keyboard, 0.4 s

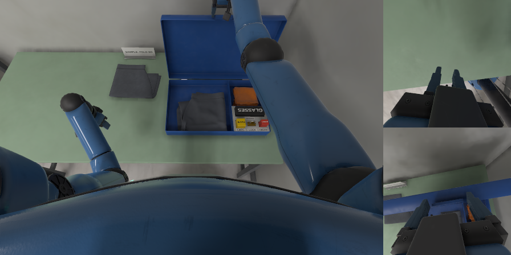R 145 478 763, 0 88 48, 100 0 -1, 92. L -423 751 351, 0 100 9, 94 3 -35, 30. Base. Head 0 66. Camera 912, 0 91 41, 100 0 0

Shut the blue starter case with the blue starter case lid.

R> f11 s3 k2
